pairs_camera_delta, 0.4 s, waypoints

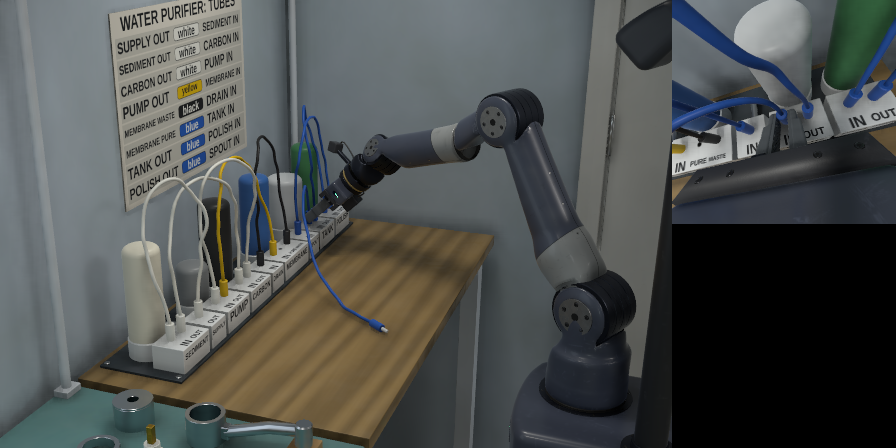R -51 -21 1982, -67 55 49, 37 -32 87, 13. Base. Camera 1526, 0 -94 -34

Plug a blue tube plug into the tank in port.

position x=+0 y=+11 z=+4 rotation rx=-0.4 ry=+0.3 rz=-0.8 grip=-13 | base forward=+0 left=+0 turn_left=+0.0
